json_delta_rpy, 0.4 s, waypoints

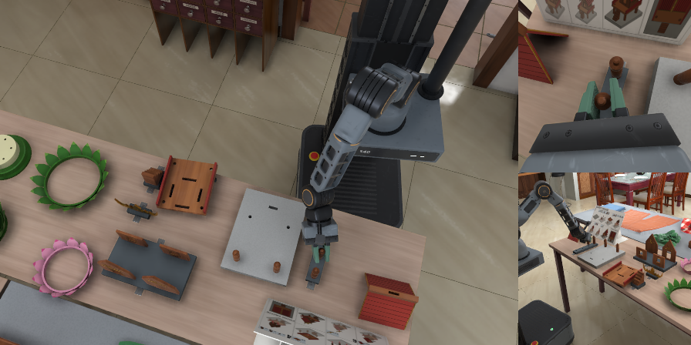R 544 -179 782, 75 16 -64, 21 -98 0, 19. Base. Camera 920 -325 2065, -44 -4 -90, -9 100 0

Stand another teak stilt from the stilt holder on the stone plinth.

{"arm": {"position": {"x": -23.6, "y": -46.8, "z": 39.8}, "rotation": {"roll": 0.3, "pitch": 0.1, "yaw": -2.4}, "grip": 0.00}}
